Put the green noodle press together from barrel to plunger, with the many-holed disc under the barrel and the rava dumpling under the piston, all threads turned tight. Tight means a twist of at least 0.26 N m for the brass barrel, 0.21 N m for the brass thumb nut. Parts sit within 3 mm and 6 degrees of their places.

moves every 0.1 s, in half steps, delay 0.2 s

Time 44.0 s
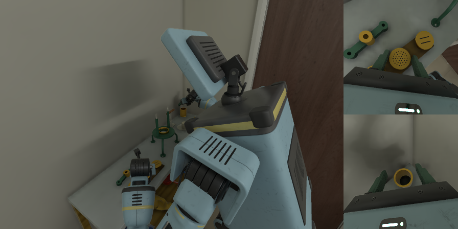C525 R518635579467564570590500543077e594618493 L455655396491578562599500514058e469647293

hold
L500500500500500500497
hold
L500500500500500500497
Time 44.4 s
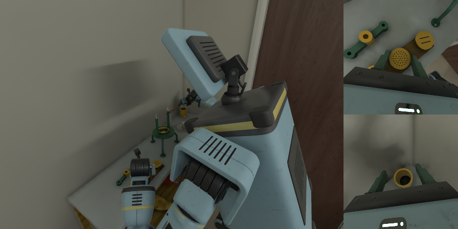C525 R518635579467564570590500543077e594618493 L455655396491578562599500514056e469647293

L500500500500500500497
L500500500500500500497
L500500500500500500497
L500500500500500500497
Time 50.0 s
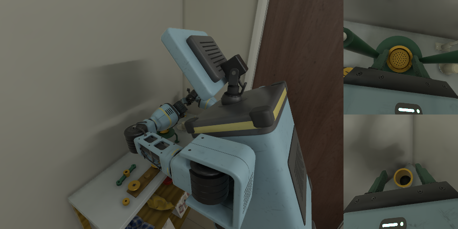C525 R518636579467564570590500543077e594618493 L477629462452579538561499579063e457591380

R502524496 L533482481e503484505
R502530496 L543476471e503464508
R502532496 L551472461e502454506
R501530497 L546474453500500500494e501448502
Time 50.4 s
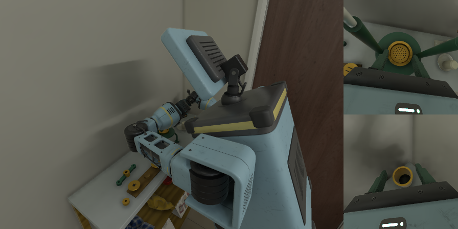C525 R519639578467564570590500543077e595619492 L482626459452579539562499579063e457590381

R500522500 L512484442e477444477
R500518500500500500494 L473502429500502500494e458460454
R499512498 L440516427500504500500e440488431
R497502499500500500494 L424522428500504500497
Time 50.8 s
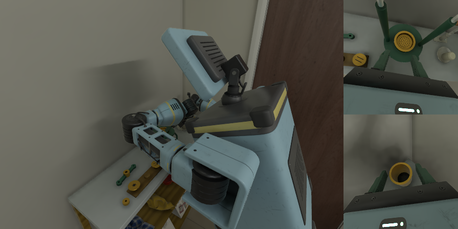C525 R519645578467564570590500543076e596622491 L488622448451578539562499579051e456579380

R500500500 L417526428498504501500
R500498500500500500494 L415524429499504503500
L415526429
R501500502500500500494 L417526428501502502500e456508385
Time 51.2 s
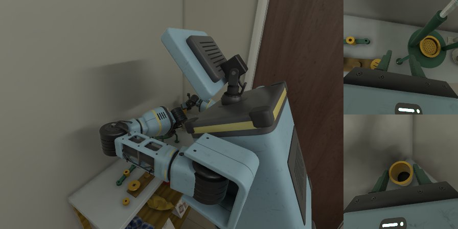C525 R519646578467564569590500543061e596622491 L469627431452577541565500576048e439579356

L417526428501504502500e464504380
L417524428501504502500e473508376
L417526428498504501500e483512377
L418524430499504503500e493510377
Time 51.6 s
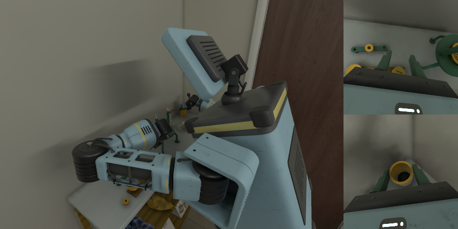C525 R519646578467564570590500543061e596622491 L452633415452577543567499575048e431581331

L421528435501504502500e503512385
L429534446e509512408
L446542469
L462548489
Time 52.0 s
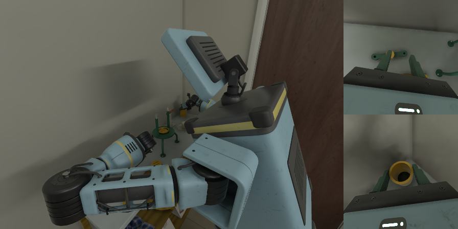C525 R519646578467564569590500543061e596622491 L435639402453576545569500573048e432584307

L477538501
L488526503
L498512504
L501504502500502500500
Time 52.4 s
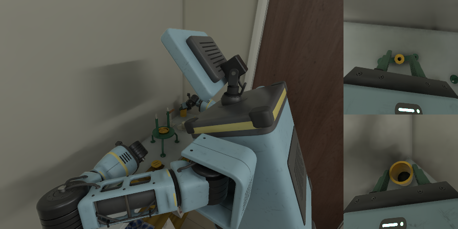C525 R519646578467564569590500543061e596622491 L429647401453576545569500573048e432588305

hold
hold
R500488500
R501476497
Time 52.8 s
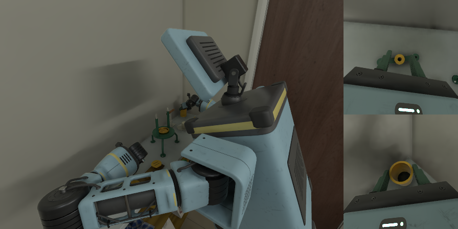C525 R519646578467564569590500543061e596622491 L429647401453576545569500572048e432588305

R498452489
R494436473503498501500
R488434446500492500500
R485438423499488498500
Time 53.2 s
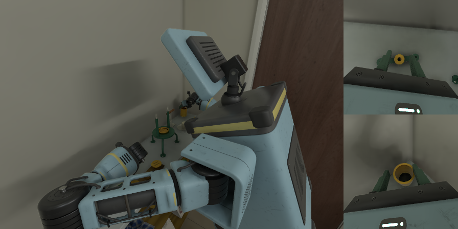C525 R518637575466563570590500543062e597620492 L429647401453576545569500572048e432588305

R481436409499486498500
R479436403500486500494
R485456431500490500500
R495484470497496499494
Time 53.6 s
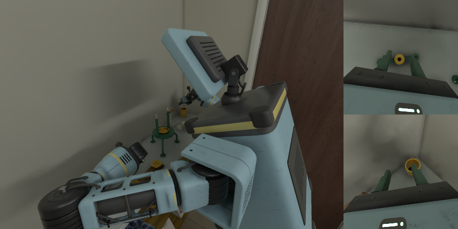C525 R515623557460563567586500552053e602618492 L429647401453576545569500572048e432588305

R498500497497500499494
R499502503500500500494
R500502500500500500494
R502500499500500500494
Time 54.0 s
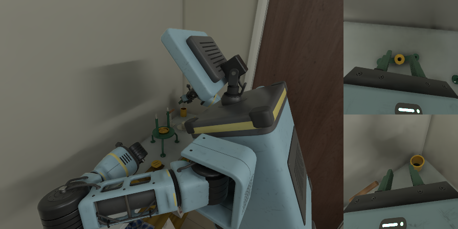C525 R514621553459564566585500553041e602618493 L429647401453576545569500572048e432588305

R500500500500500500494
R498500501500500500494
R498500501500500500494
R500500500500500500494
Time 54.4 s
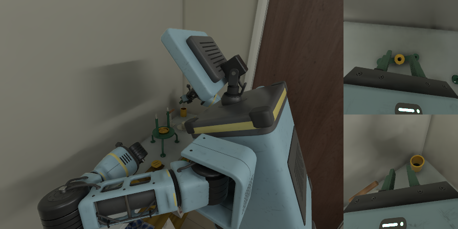C525 R514621553459564566585500553029e602618493 L429647401453576545569500572048e432588305

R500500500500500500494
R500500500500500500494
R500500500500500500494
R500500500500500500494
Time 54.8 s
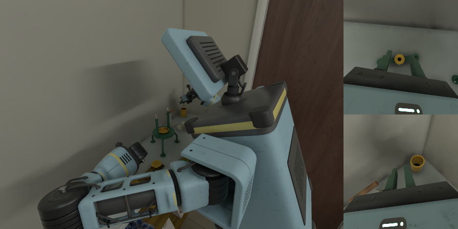C525 R514621553459564566585500553017e602618493 L429647401453576545569500572048e432588305

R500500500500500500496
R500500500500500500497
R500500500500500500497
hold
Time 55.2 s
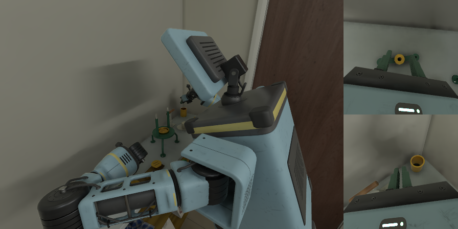C525 R514621553459564566585500553006e602618493 L429647401453576545569500572048e432588305

R502502506500500500540
R504504514500502500540
R509508532500504500540
R514512553500508500540
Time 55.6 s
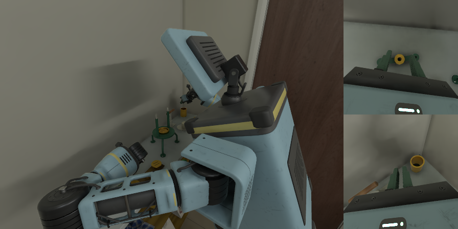C525 R514621554459564566585500553018e602618493 L429647401453576545569500572048e432588305

R518518574500510500537
R521524589500512500500
R518534582500512500500
R513548556501508502500
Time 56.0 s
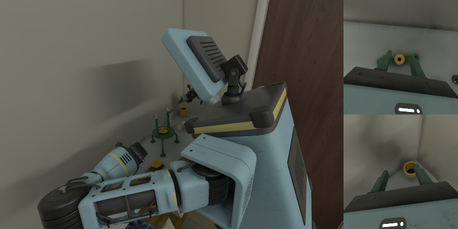C525 R518625570464564568589500546077e599616493 L429647401453576545569500572048e432588305

R507550529501504502500
R502540511
R499522503
hold
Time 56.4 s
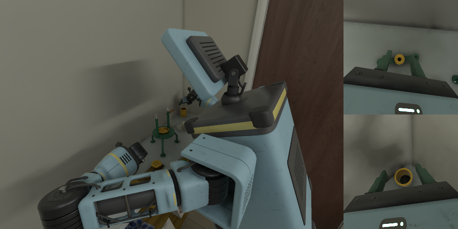C525 R520634578467564570590500543077e596618493 L429647401453576545569500572048e432588305

hold
hold
R502508499
R502516499
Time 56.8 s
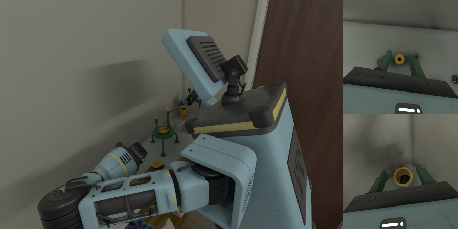C525 R520636578467563570590500543077e596619493 L429647401453576545569500572048e432588305

R500526500
R500534500
R500536500
R500532500
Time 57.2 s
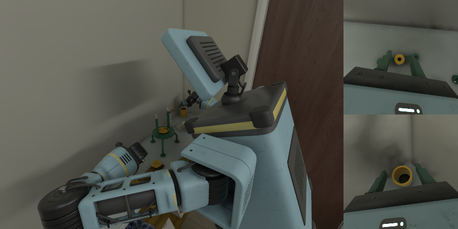C525 R520640578467564570590500543077e597620492 L429647401453576545569500572048e432588305

R500526500
R500526500
R500522500
R500518500
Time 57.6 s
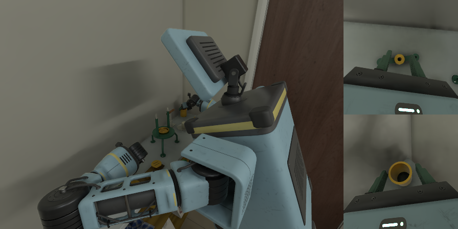C525 R520647578467563570590500543077e597623491 L429647401453576545569500572048e432588305

R500510500
hold
hold
R500500500500502500492
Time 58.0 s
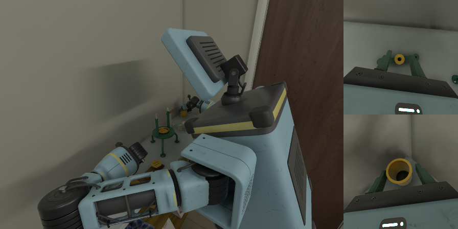C525 R520650578467564570590500543077e597623490 L429647401453576545569500572048e432588305

hold
hold
R500498500500500500492
hold
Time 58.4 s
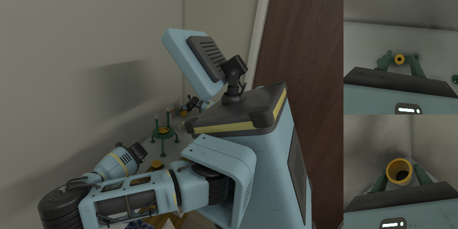C525 R520650578467564570591500542069e596624490 L429647401453576545569500572048e432588305

R500498500500500500492
hold
hold
hold
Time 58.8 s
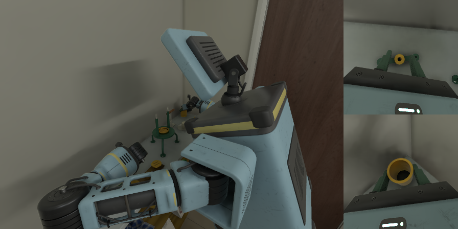C525 R520650578467564570591500542061e596623490 L429647401453576545569500572048e432588305

hold
hold
hold
hold
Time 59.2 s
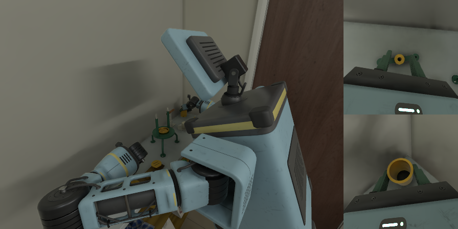C525 R520650578467564570591500542061e596623490 L429647401453576545569500572048e432588305

hold
R500488500
R501474497
R501454490502498499500
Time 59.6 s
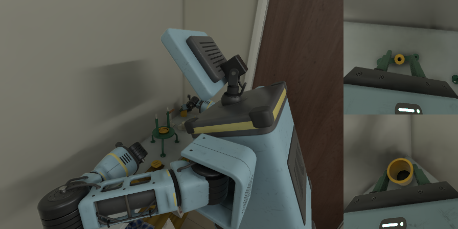C525 R520649578467564570591500542061e596623490 L429647401453576545569500572048e432588305

R501440476502496499500
R499434448500494500500
R497436423500490500500
R499438407500488500500
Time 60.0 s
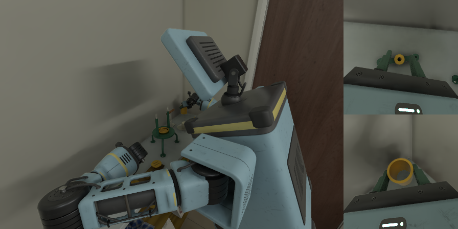C525 R520638572466564569590500545061e600621491 L429647401453576545569500572048e432588305

R500438402500488500500
R498440398500488500500
R496440400500486500500
R496440400500486500500
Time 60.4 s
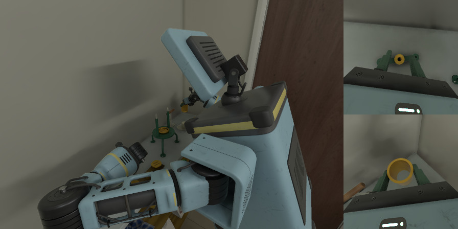C525 R520625551460564566585500552061e609618491 L429647401453576545569500572048e432588305

R498440398500488500500
R497440397500488500500
R498438398501486502500
R498438398501486502500
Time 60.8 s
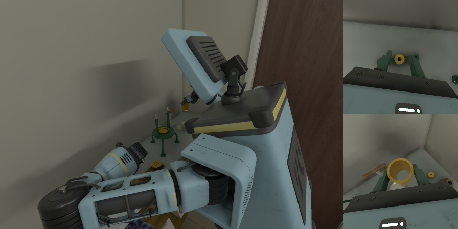C525 R519612530454564562580499560061e611615492 L429647401453576545569500572048e432588305

R498440398500488500500
R496442395500486500500e472464519
R490444394498486501500e476440525
R478446397498486501500e457432526
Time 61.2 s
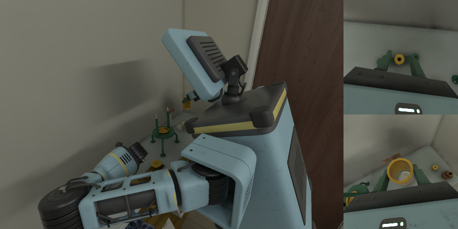C525 R519600508448563557574499567061e607611495 L429648401453576545569500572048e432588305

R461450401500484500500e436432523
R443462403500482500500e420436517
R435476404500482500500e416438510
R430498405500484500500e418444503
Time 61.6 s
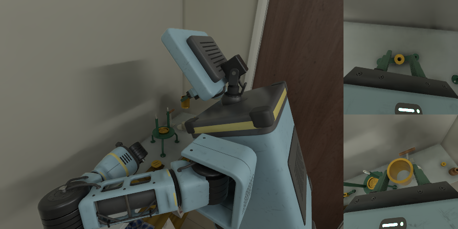C525 R514591490443563552567500574061e599600499 L429647401453576545569500572048e432588305

R431518406500486500500e424450497
R434540411500486500500e431464493
R442556419498486501500e434492486
R450566428498488501500e436522482
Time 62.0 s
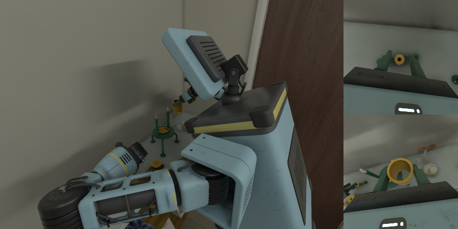C525 R498594467437564544557499582061e577586499 L429647401453576545569500572048e432588305

R459568441500490500500
R469562470500492500500
R477548498500494500500
R482528512
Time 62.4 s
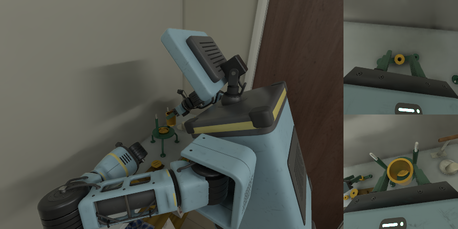C525 R488608455434564539551500586061e567593495 L429648401453576545569500572048e432588305

R484510513
R490502507
hold
R500498500
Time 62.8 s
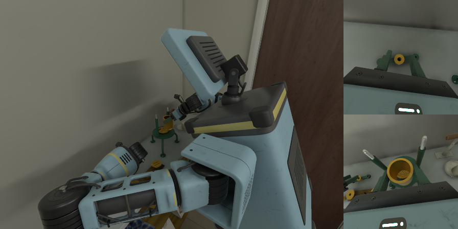C525 R485612457433564538550500587061e568595495 L429647401453576545569500572048e432588305

hold
hold
R492500503
R484502508499500503500
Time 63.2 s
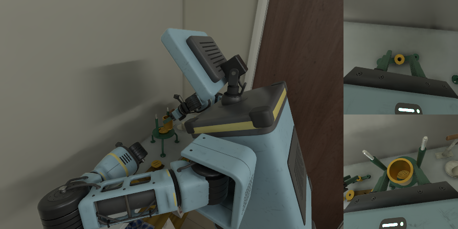C525 R485612458433564538550500587061e568595495 L429647401453576545569500572048e432588305

R474506515
R467508519499500503500
R471510517
R482512509
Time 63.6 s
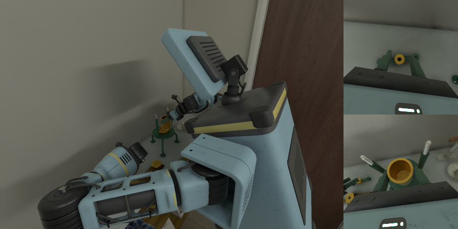C525 R479614460433563538550501587061e567597495 L429647401453576545569500572048e432588305

R492512503
R498514501e503502501
R500512500
R500510500
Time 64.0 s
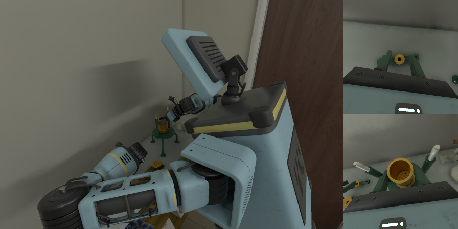C525 R477617462432563538549501587061e567598495 L429647401453576545569500572048e432588305

R500506500
hold
hold
R500500500500500500510
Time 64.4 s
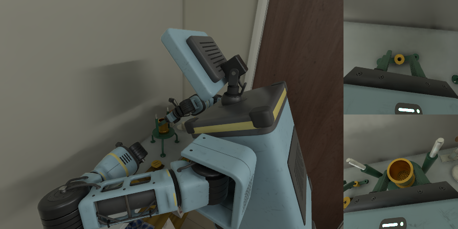C525 R477619462432563538550501587061e567599495 L429647401453576545569500572048e432588305

R500500500500500500504
R500498500
R502492499
R505478497
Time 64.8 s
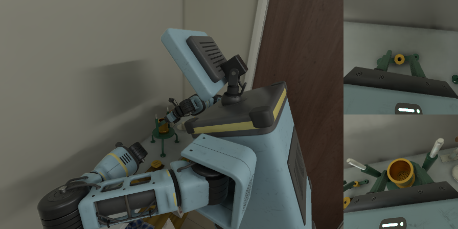C525 R477618462432563538550501587071e567599495 L429647401453576545569500572048e432588305

R510458493
R513446491499500498460
R510454493493500490460
R504468495488500479490
